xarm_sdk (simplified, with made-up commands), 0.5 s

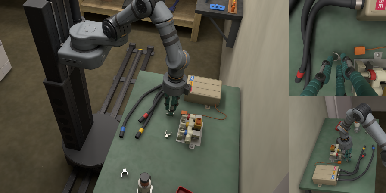R 525 -168 40, 0 0 -100, 72 69 0, 24. Camera 599 -1027 1035, -16 66 -73, 97 24 2
arm.set_servo_cartesian([525.3, -168.4, 40.4, 180.0, 0.0, 133.5])
arm.set_gripper_position(157)

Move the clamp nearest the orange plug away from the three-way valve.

arm.set_servo_cartesian([525.3, -168.5, 31.5, 180.0, 0.1, 133.6])
